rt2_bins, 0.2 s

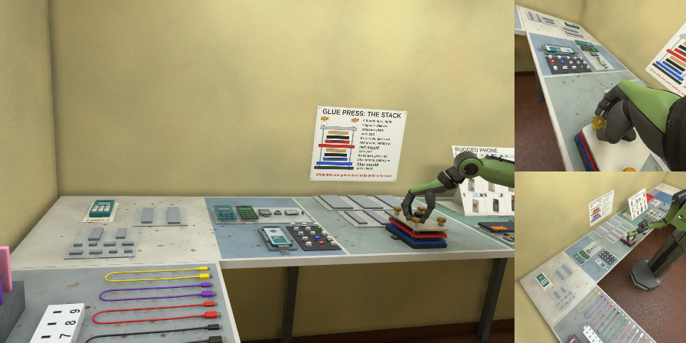R 380 -206 91, 8 15 -99, 93 -36 2, 22, tips 4 27 123, 22 65 125, 3 65 124, -12 62 122. Base. Camera 533 1052 478, 28 -93 -23, -95 -30 7

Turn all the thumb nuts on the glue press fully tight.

0 129 128 129 135 126 119 169 132 122 128 128 132 128 128 131 128 128 135 128 128 128 128
